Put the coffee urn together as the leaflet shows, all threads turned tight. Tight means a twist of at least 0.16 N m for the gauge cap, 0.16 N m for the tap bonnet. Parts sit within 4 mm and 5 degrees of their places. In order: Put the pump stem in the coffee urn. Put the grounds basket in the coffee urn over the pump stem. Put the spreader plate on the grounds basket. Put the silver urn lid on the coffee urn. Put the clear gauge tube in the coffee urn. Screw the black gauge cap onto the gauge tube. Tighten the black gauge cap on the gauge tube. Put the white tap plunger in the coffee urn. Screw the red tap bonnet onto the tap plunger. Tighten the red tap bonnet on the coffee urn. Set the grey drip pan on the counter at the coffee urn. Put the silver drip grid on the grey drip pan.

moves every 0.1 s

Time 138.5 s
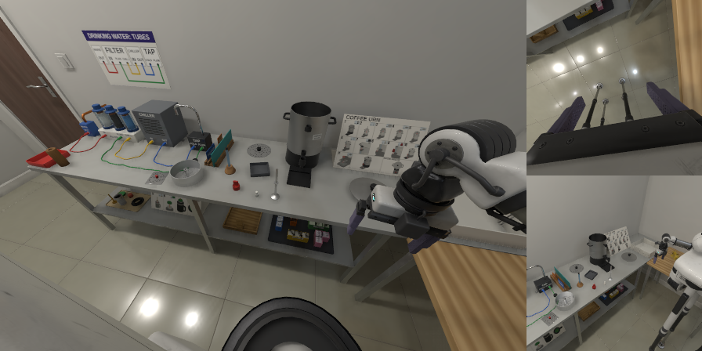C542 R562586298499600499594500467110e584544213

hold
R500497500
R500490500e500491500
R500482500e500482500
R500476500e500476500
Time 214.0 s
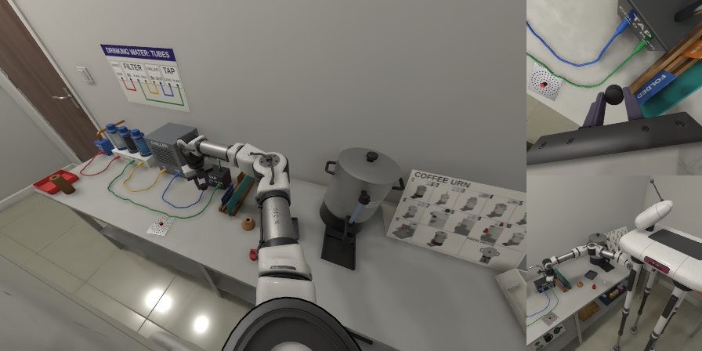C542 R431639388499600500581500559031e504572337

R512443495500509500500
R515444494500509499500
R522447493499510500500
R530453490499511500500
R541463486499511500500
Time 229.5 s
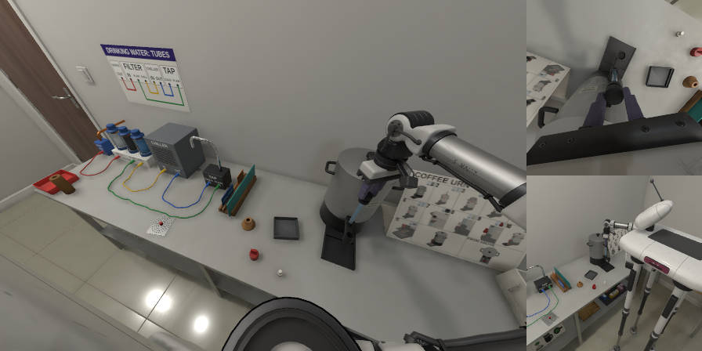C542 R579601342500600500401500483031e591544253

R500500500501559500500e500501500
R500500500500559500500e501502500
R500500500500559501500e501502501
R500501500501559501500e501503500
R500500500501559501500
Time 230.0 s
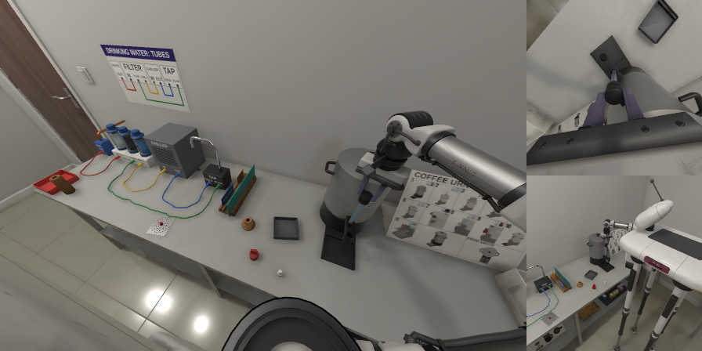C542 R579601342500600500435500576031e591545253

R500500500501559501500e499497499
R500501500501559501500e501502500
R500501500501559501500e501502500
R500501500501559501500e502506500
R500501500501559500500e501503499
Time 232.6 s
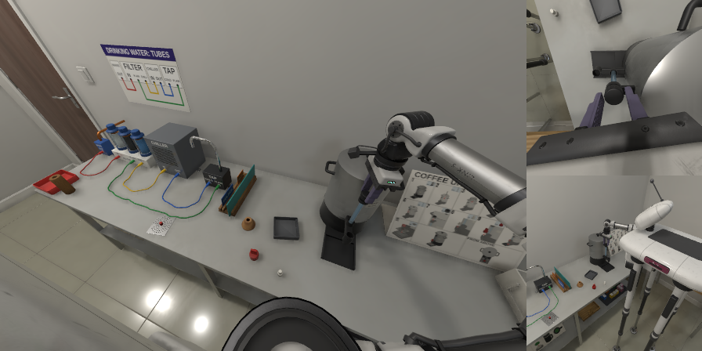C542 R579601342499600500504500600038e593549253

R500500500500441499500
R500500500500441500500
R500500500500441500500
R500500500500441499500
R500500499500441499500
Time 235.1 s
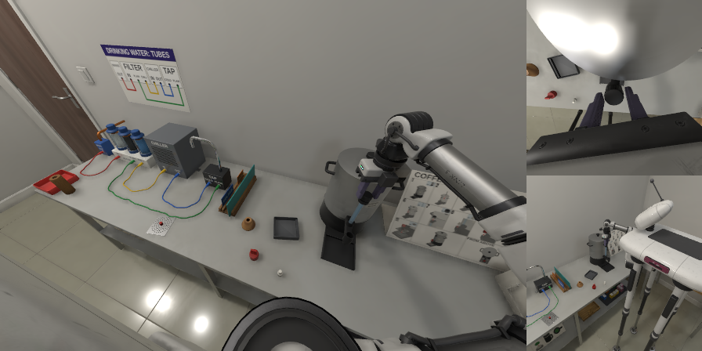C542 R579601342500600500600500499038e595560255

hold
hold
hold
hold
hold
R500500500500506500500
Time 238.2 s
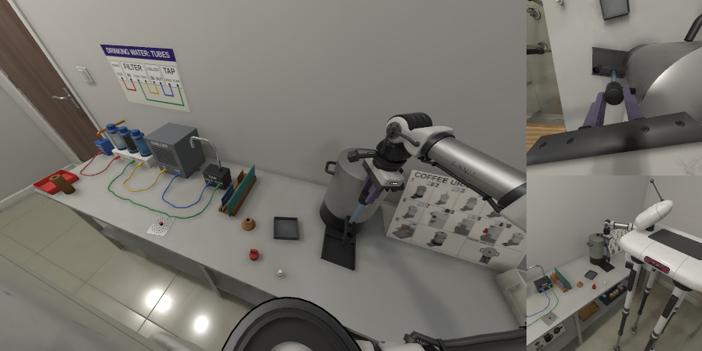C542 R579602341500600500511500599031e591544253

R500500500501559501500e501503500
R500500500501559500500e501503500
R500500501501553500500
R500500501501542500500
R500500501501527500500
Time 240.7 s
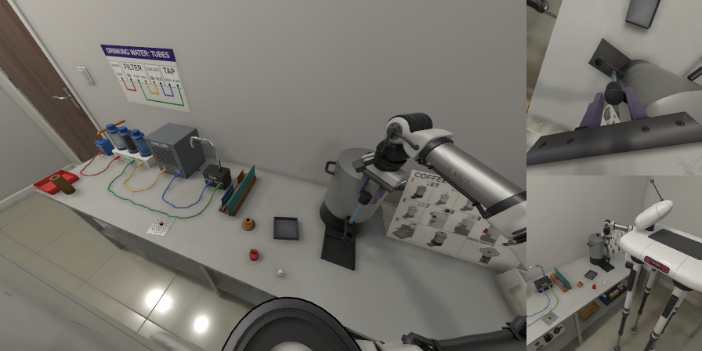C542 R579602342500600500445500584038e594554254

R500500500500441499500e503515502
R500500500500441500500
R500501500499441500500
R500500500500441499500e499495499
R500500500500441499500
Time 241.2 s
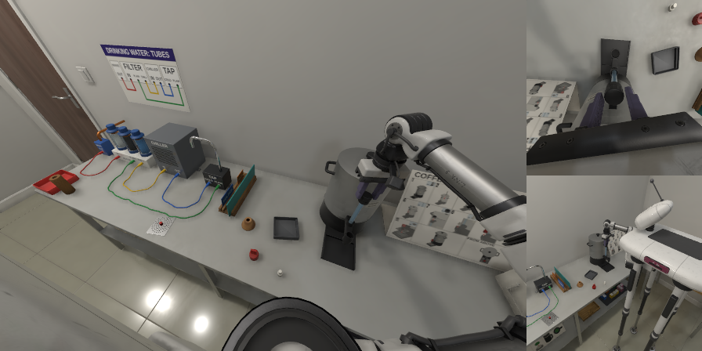C542 R579602342500600500400500496038e595558255

R500499499500442499500
R500500500499442500500e501505501
R500501500499441500500e499494499
R500500500499441500500
R500499500500441499500
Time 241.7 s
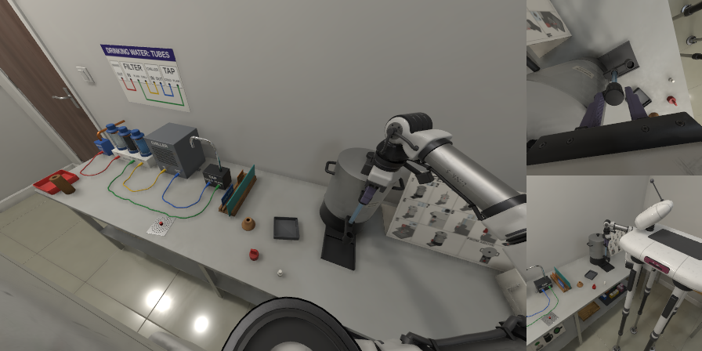C542 R579602342500600500451500413038e595557255

R500500500500441500500e501506501
R500501500500441500500e499495498
R500500500500441500500
R500499500500441499500
R500500500500441499500e501505502
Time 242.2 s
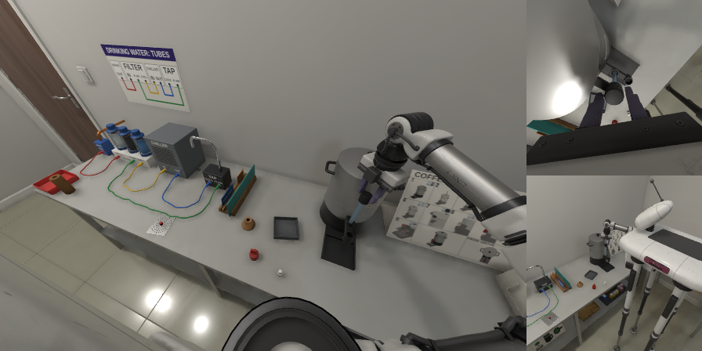C542 R579601342500600500550500413038e595558254

R500501500499441499500e499493499
R500500500499441499500
R500500500500443499500
R500500500500453500500
R501500500499465500482
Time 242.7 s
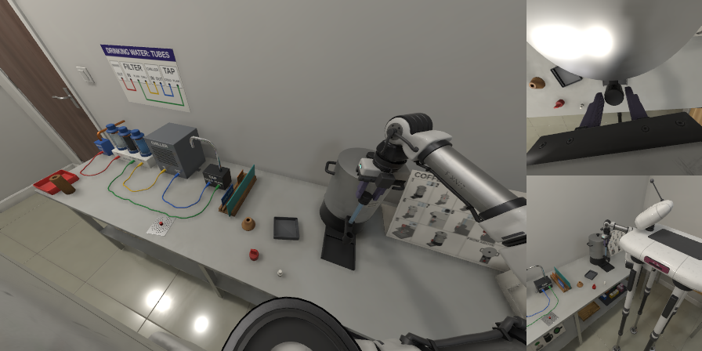C542 R579602341500600500599500488038e595559255

R500500500499480500500
hold
hold
hold
hold
R500500500500502500500
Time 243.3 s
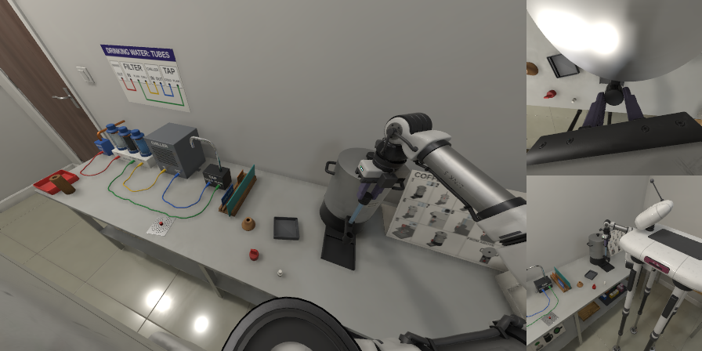C542 R579602342500600500600500500031e595560255

R500500500500512500500
R500500500501524500500
R500500500501539500500
R500500500500550501500
R500500500500557501500
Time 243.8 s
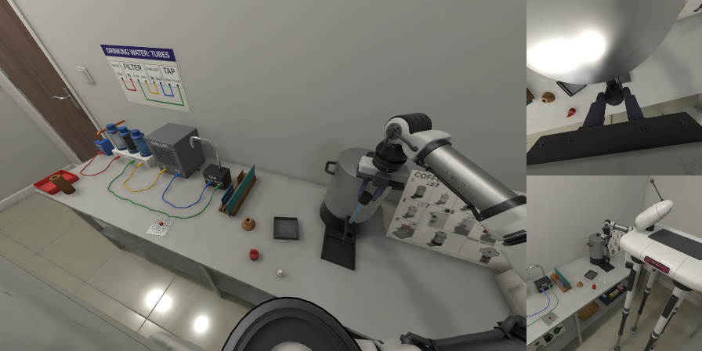C542 R579602342500600500588500452031e595558255

R500500500501558501500
R500500500501558500500
R500500500501556500500e496484498
R500500500501547501500
R500500500501536501500
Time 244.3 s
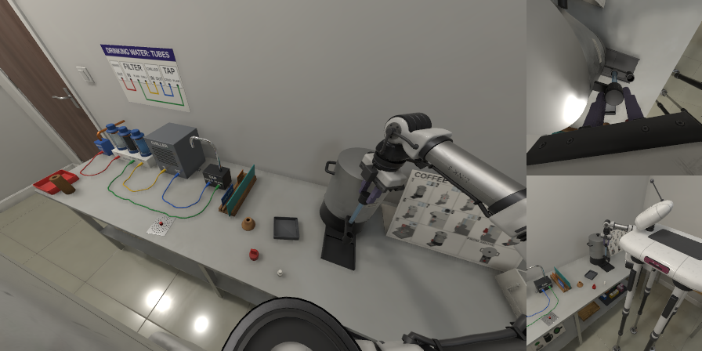C542 R579602342500600499518499402031e593551254

R500500500501528500500
R500500500501524500500
R500500500501522500500
R500500500500522500500
R500500500500522500500
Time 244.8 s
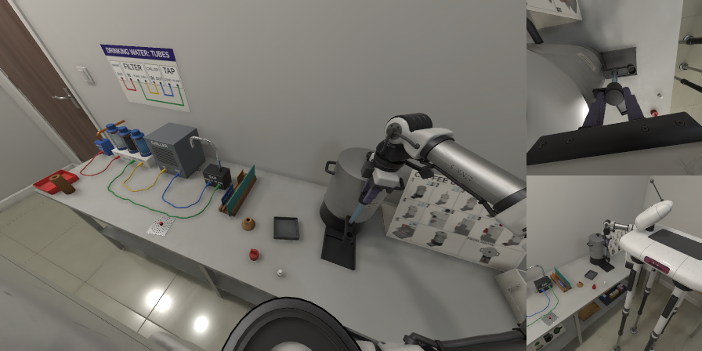C542 R579602342500600500469500405032e592548253

R501500500500522500500
R500500500501521500500
R500500500501520500500
R500500501500514500500
hold
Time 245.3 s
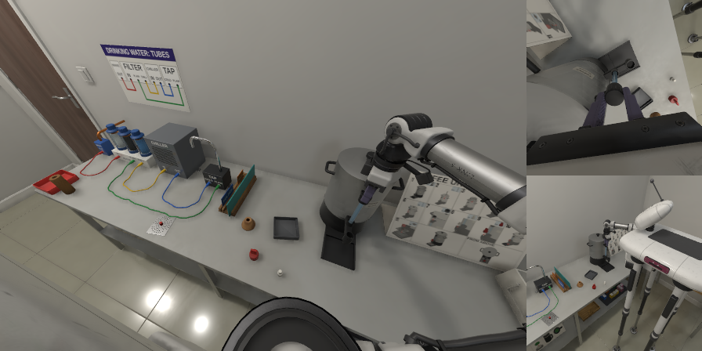C542 R579602341500600500440500420031e592546253

hold
hold
R500500501501501500510
R500500501501501500507
hold
hold
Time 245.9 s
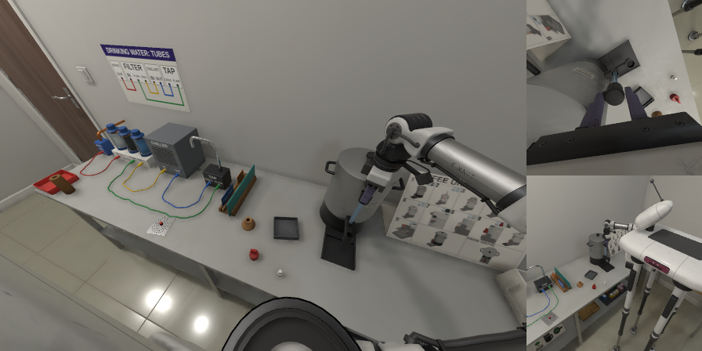C542 R579602342500600500439500421038e592546253

hold
hold
R500494500
R499484500
R499474500
R500466500
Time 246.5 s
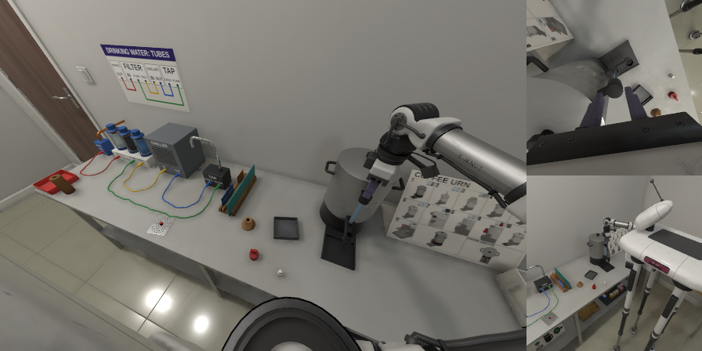C542 R579595342500600500438500421038e591543253

R500466500
R500471500
R500482500
R500491500
hold
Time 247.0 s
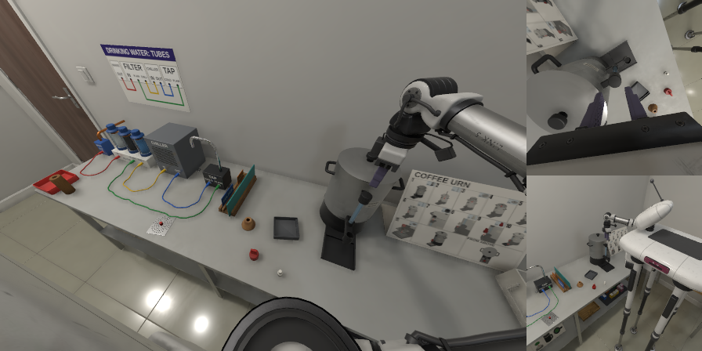C542 R579584342500600500439500421038e589538253

hold
hold
B498498500
B493492500
B485483499
B477473499
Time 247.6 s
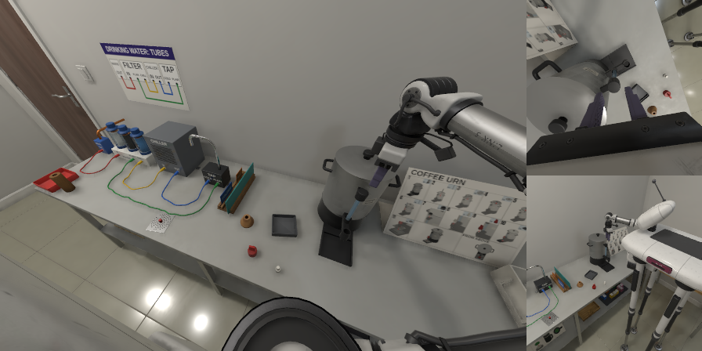C542 R579585341500600500439500421038e588538254

B471466499
B467462499
B465461499
B466462499
B470466499
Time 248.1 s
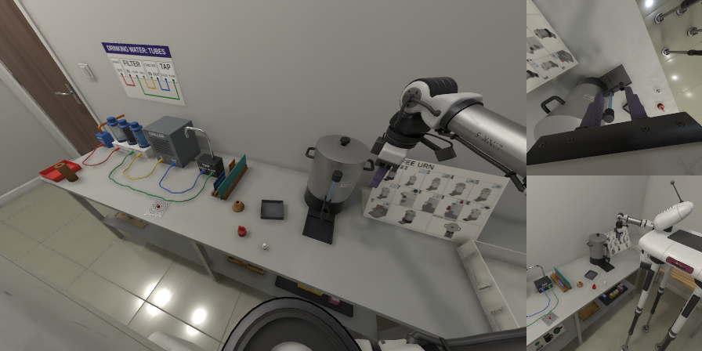C542 R579584342500600500438500421038e587538255

B476472499
B483480499
B491489500
hold
hold
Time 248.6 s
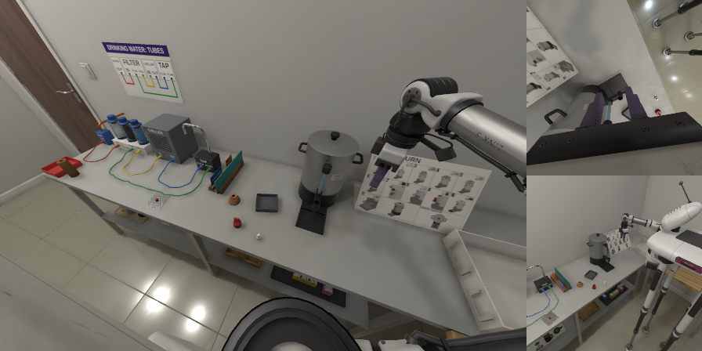C542 R579584342500600500438500421038e589538253

hold
hold
hold
hold
hold
R490508500499493499507
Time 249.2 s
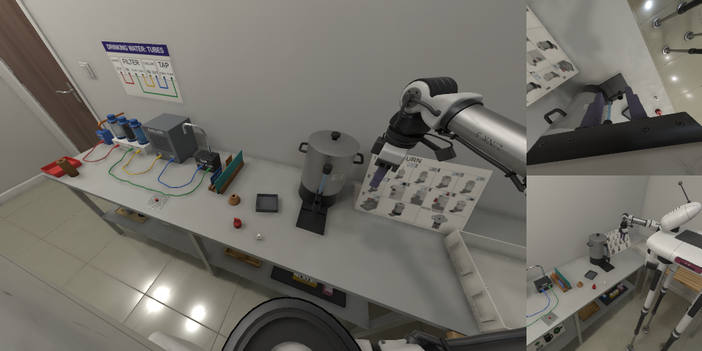C542 R579584342500600500438500421038e589538253

R479516500499487498500
R471522501499482497500
R470522501500481497500
R470523500500480497500
R470523500499480497500
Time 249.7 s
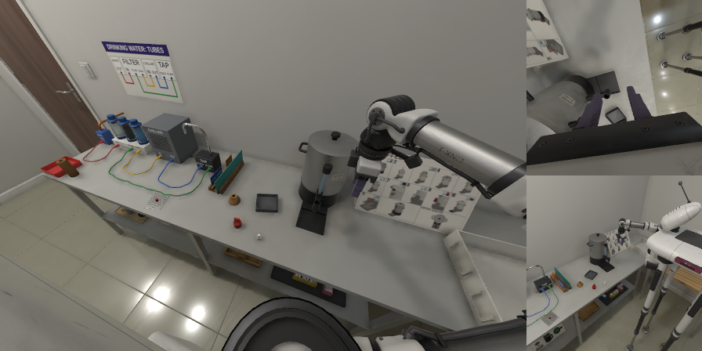C542 R568593342504600500460502408045e590541256

R469523501499480497500
R469523501500481497500
R469523500500481497500
R470523500500481497500
R470523501500480497500
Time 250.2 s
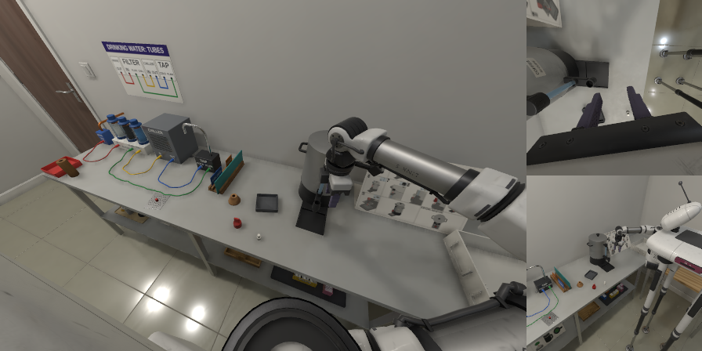C542 R552605341510599502494502400045e590545263

R470523502500480497500
R469523501499480497500
R469523501499481497500
R469523501500481497500
R469522501501480497500
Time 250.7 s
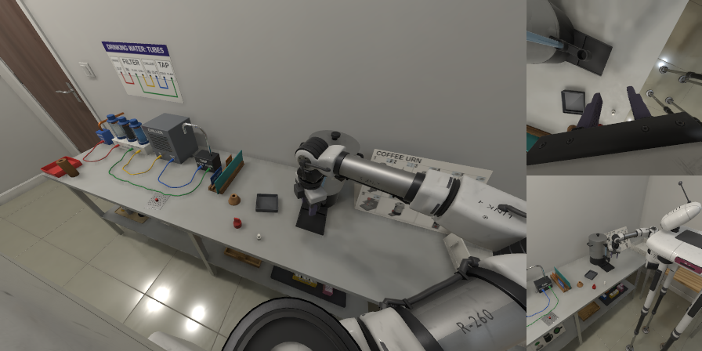C542 R535618342514599506532501405045e588549274

R469522501501480497500
R469523502501480497500
R469523502502481498500
R468523502502481498500
R468523501502480498500
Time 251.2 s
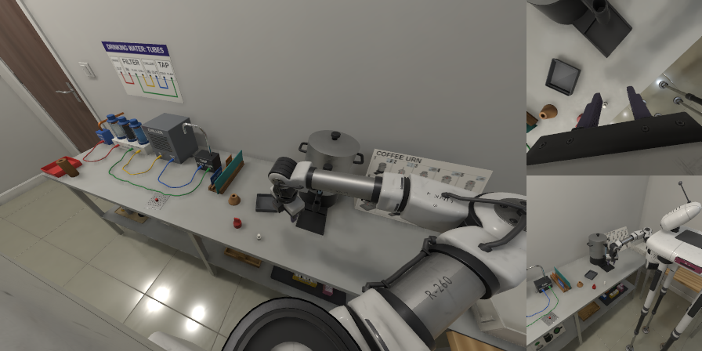C542 R521628342516598513559501419045e584553287

R468523502502480498500
R469523501502481498500
R469522502503481498500
R468522502503480498500
R468522501502480498500
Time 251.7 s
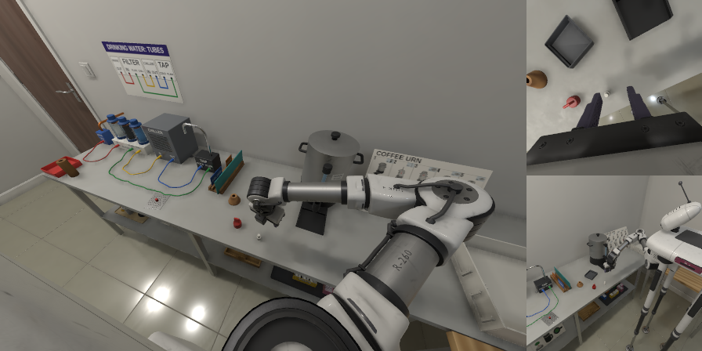C542 R504641343513596523585501447045e577558300

R471521501502482498500
R476517501502485498500
R485510500501491499500
hold
hold
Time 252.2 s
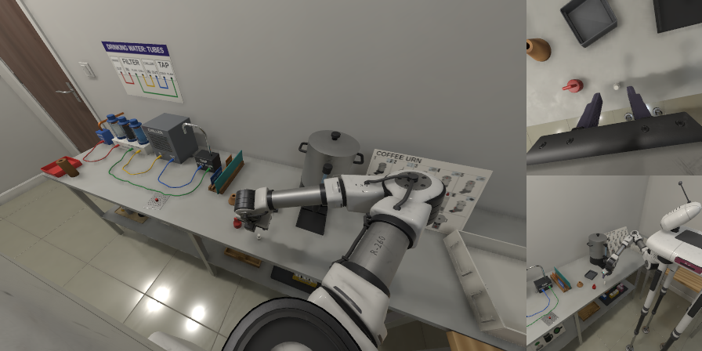C542 R494648343510596527594500467045e571562309

R500500500
hold
R501508501
R502522503
R502535503e499525505
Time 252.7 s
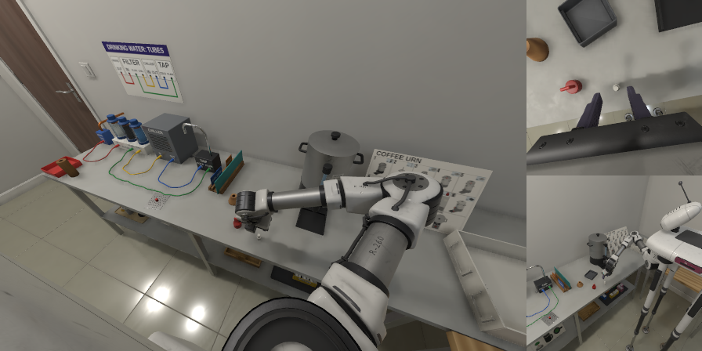C542 R494651344510596527594500466045e571564309

R502540504
R502537502
R501531502
R501521500
R500510500
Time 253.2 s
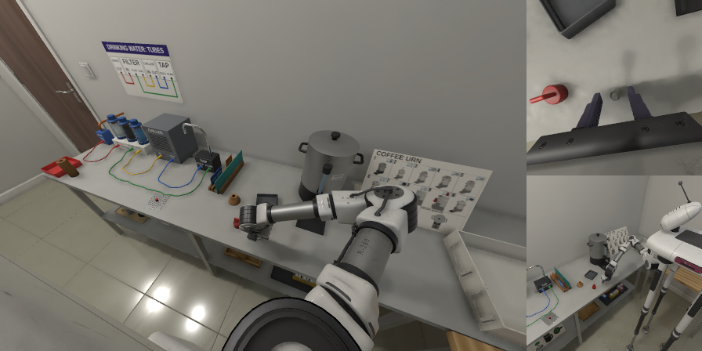C542 R495668345510596527594500466045e569575311

hold
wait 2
R500500500500500500460
R500500500500500500460
R500500500500500500460
hold
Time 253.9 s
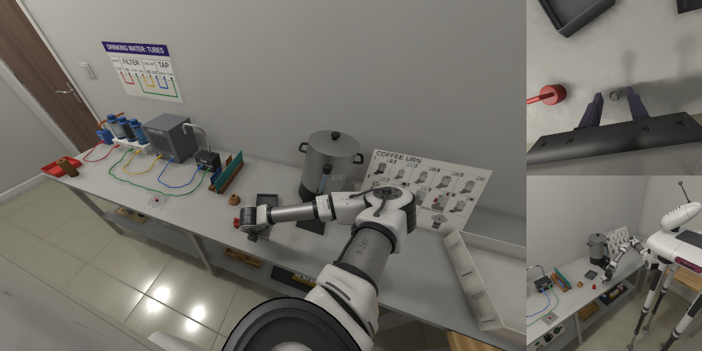C542 R495669344510596527594500466034e569576312

R500500500500500500460
hold
hold
hold
R500492500
R500477500
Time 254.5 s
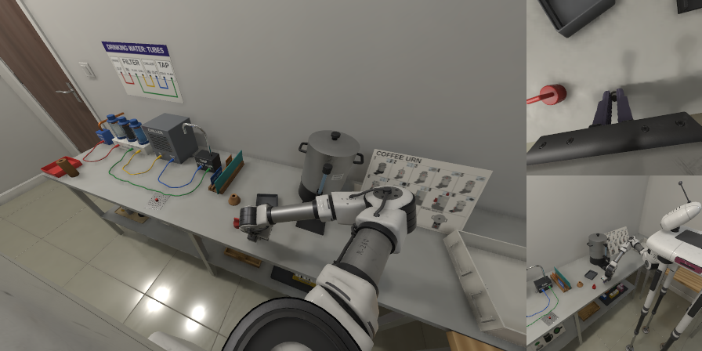C542 R494668344510596527594500466011e569575311

R502461501
R506450501e509468487
R516448501e518466476
R531453503
R543461504
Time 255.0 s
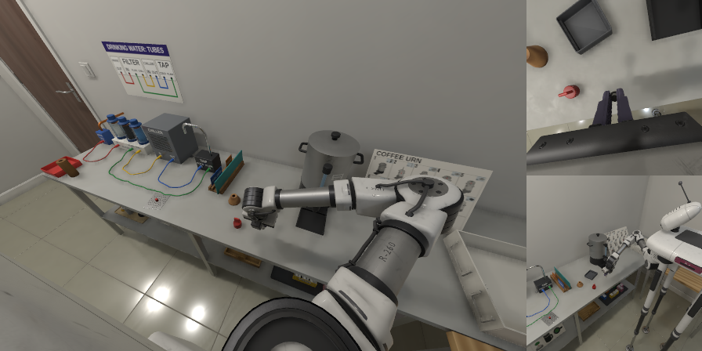C542 R499647345510596528594500466011e576559302

R550469505
R553472506
R554473507
R553472508
R553472511
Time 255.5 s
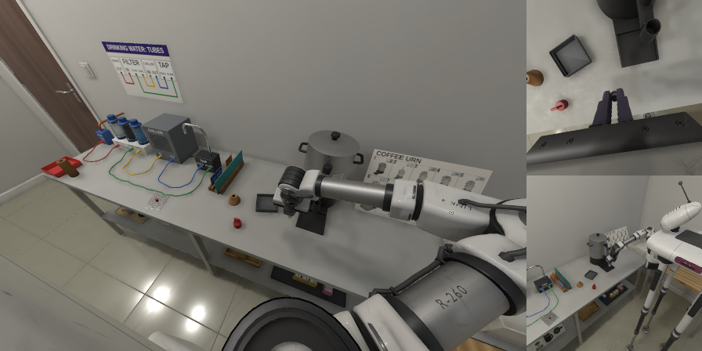C542 R527630349510596527594500466011e587549277

R552474515
R551479519e507500475
R545487521
R535497522
R523505523
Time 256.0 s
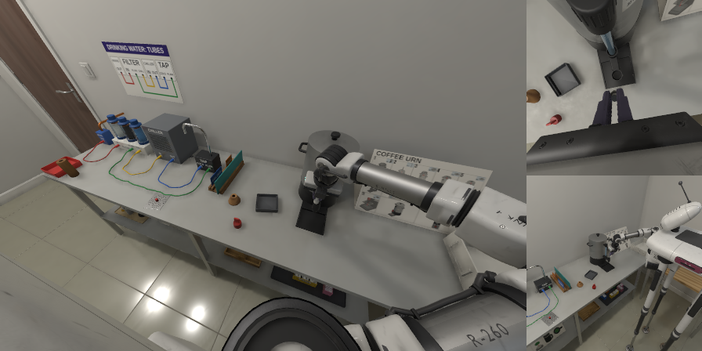C542 R548622357509596527594500466011e590548267

R515511522
R509510516
R504506508
R501501502
hold
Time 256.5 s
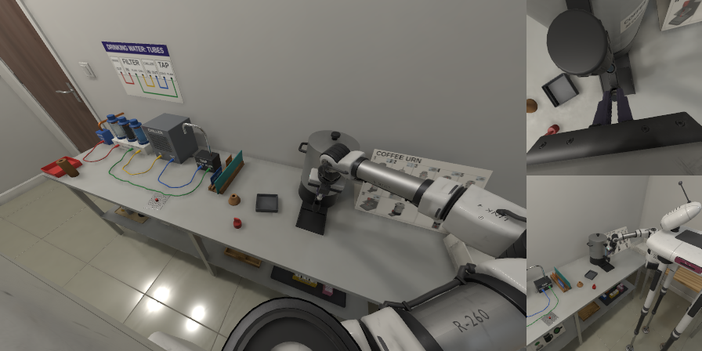C542 R554625365510596527594500466011e590551271

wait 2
R499502500
R499505500
R499507500
R499506500
R499506500
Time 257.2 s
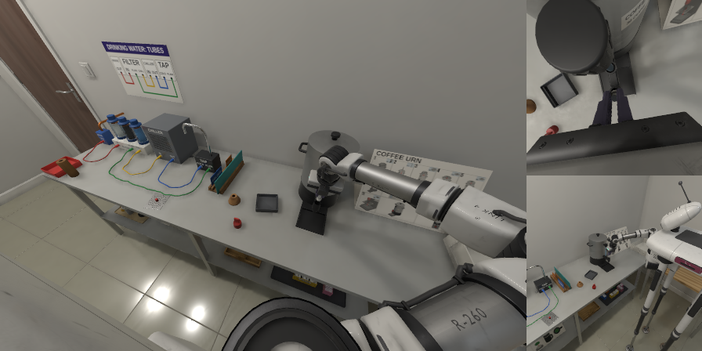C542 R554627365510596527594500466011e590552272

R500506500
R500507500
R500506500
R499506500
R499506500
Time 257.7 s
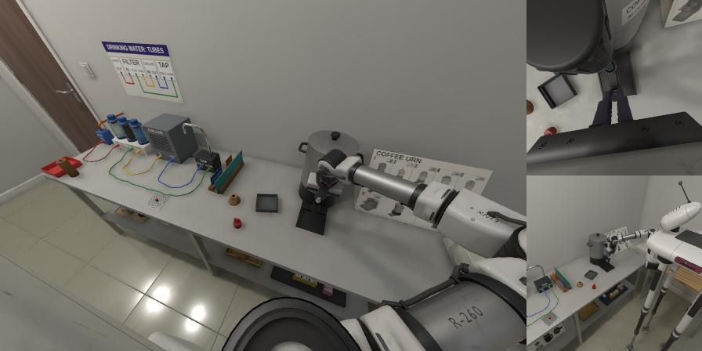C542 R554630365510596527594500466011e590554272

R499506500
R500506500
R500506500
R500506500
R500506500
